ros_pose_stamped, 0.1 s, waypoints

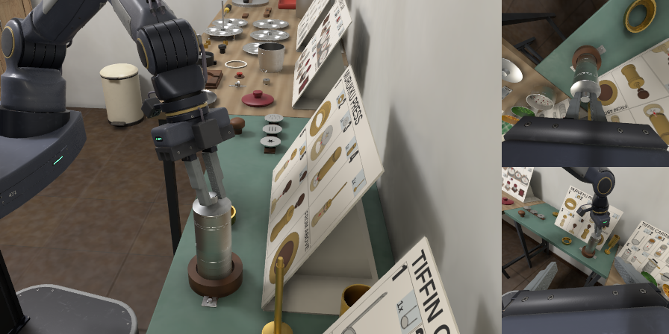R 315 -232 283, 78 45 -44, 62 -70 37, 110. L 615 -124 172, 31 -18 -93, 50 87 0, 17. Base. Camera 845 -669 567, -25 82 -51, 96 29 0
right_pose: {position: {x: 0.3154, y: -0.2315, z: 0.2830}, orientation: {x: -0.755, y: -0.389, z: -0.527, w: 0.026}}
right_gripper: {position: 0.1100}
left_pose: {position: {x: 0.6149, y: -0.1239, z: 0.1716}, orientation: {x: 0.254, y: 0.949, z: -0.048, w: 0.178}}
left_gripper: {position: 0.0173}
base: {forward: 0.0000, left: 0.0000, turn_left: 0.000}

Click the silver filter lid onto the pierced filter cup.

right_pose: {position: {x: 0.3159, y: -0.2313, z: 0.2829}, orientation: {x: -0.755, y: -0.389, z: -0.527, w: 0.025}}
left_pose: {position: {x: 0.6149, y: -0.1239, z: 0.1616}, orientation: {x: 0.253, y: 0.950, z: -0.046, w: 0.176}}
left_gripper: {position: 0.0004}
base: {forward: 0.0003, left: -0.0001, turn_left: -0.001}
